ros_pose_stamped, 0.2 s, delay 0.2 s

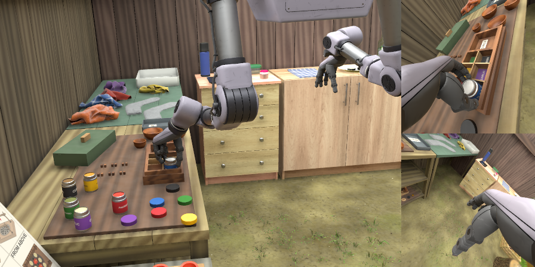R 430 -330 245, 0 0 -100, 100 0 0, 96, tips 15 -12 123, 26 105 124, 5 106 125, -16 106 122, -40 102 103. L 319 325 76, -1 0 -100, -82 -58 1, 53, tips 15 -13 124, 24 -81 125, 5 -81 125, -11 -40 62, -27 -39 55. Base. Camera -983 544 600, 92 -23 -31, -26 -96 -5
right_pose: {position: {x: 0.4299, y: -0.3302, z: 0.2447}, orientation: {x: 0.708, y: 0.706, z: 0.000, w: 0.002}}
right_gripper: {position: 0.0960}
right_thumb: {thumb_x: 0.0150, thumb_y: -0.0121, thumb_z: 0.1231}
right_index: {index_x: 0.0259, index_y: 0.1054, index_z: 0.1244}
right_middle: {middle_x: 0.0050, middle_y: 0.1063, middle_z: 0.1253}
right_ring: {ring_x: -0.0161, ring_y: 0.1062, ring_z: 0.1217}
right_little: {little_x: -0.0397, little_y: 0.1020, little_z: 0.1032}
left_pose: {position: {x: 0.3189, y: 0.3245, z: 0.0756}, orientation: {x: 0.888, y: -0.460, z: -0.006, w: 0.005}}
left_gripper: {position: 0.0530}
left_thumb: {thumb_x: 0.0148, thumb_y: -0.0132, thumb_z: 0.1237}
left_index: {index_x: 0.0236, index_y: -0.0814, index_z: 0.1251}
left_middle: {middle_x: 0.0050, middle_y: -0.0811, middle_z: 0.1252}
left_ring: {ring_x: -0.0114, ring_y: -0.0402, ring_z: 0.0621}
left_little: {little_x: -0.0274, little_y: -0.0387, little_z: 0.0550}
base: {forward: 0.0000, left: 0.0000, turn_left: 0.000}

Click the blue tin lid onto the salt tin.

right_thumb: {thumb_x: 0.0150, thumb_y: -0.0120, thumb_z: 0.1231}
left_pose: {position: {x: 0.3190, y: 0.3245, z: 0.1066}, orientation: {x: 0.888, y: -0.460, z: -0.006, w: 0.005}}
left_gripper: {position: 0.0505}
left_thumb: {thumb_x: 0.0150, thumb_y: -0.0139, thumb_z: 0.1239}
left_index: {index_x: 0.0236, index_y: -0.0792, index_z: 0.1251}
left_middle: {middle_x: 0.0050, middle_y: -0.0792, middle_z: 0.1252}
left_ring: {ring_x: -0.0114, ring_y: -0.0400, ring_z: 0.0659}
left_little: {little_x: -0.0273, little_y: -0.0375, little_z: 0.0597}
